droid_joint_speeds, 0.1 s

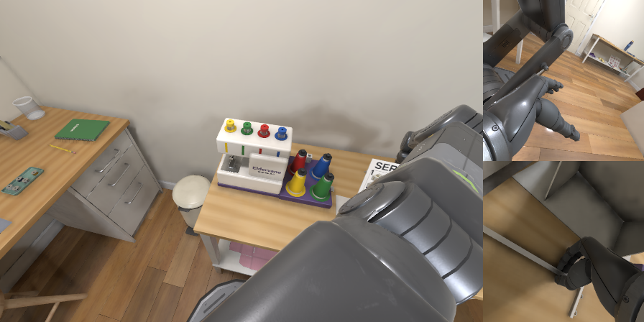R joints 17 86 -93 39 150 -63 159, 27 -778 766, 18 -29 -94, -62 70 -34, 7, tips 12 22 126, 20 43 118, 5 44 116, -10 38 59, -21 37 55. L joints -2 18 -26 31 41 -94 -107, -83 334 539, -77 44 -47, 51 86 -3, 96, tips 15 12 123, 21 -106 124, 4 -106 125, -13 -107 122, -28 -104 102. Torso joints 331. Base. Head -37 49. Camera 58 -49 1419, 51 -40 -76, -61 -80 1

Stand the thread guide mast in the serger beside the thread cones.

[-0.01, -0.01, 0.00, -0.02, 0.01, -0.01, -0.01, 1.00, 0.012, 0.065, -0.016, 0.000, 0.000, 0.000, 0.000, 0.000, 0.000, 0.000, 0.000, 0.000, 0.000, 0.000, 0.000, -0.01, 0.00, 0.00, 0.01, 0.00, 0.00, 0.01, 0.00, 0.000, 0.000, 0.000, 0.000, 0.000, 0.000, 0.000, 0.000, 0.000, 0.000, 0.000, 0.000, 0.000, 0.000, 0.000, 0.000, 0.000, 0.000, 0.00, 0.00, 0.00]
